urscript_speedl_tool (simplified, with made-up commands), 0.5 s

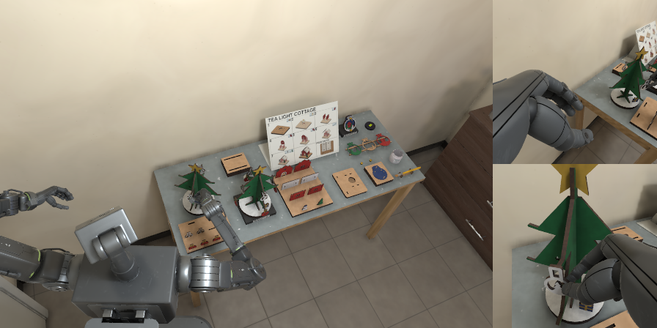R -157 1444 863, -62 76 19, 31 1 95, 0, tips 13 33 104, 14 46 106, 6 37 57, -8 34 50, -18 34 46. L -594 1217 695, 64 76 -6, -9 0 -100, 27, tips 13 -20 105, 18 -59 106, 4 -59 105, -10 -59 102, -23 -61 92. Base. Camera 2436, 4 80 59, 100 -5 0

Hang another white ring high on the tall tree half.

right: speedl(in_tool([0.001, 0.007, 0.000, 0.00, 0.00, 0.00]), a=5)
right: rq_move(253)
right: set_thumb([0.000, 0.000, 0.000])
right: set_index([0.000, 0.000, 0.000])
right: set_middle([0.000, 0.000, 0.000])
right: set_ring([0.000, 0.000, 0.000])
right: set_little([0.000, 0.000, 0.000])
left: speedl(in_tool([0.000, 0.000, 0.000, 0.00, 0.00, 0.00]), a=5)
left: rq_move(170)
left: set_thumb([0.000, 0.000, 0.000])
left: set_index([0.000, 0.000, 0.000])
left: set_middle([0.000, 0.000, 0.000])
left: set_ring([0.000, 0.000, 0.000])
left: set_little([0.000, 0.000, 0.000])
set_base([0.000, 0.000, 0.000])
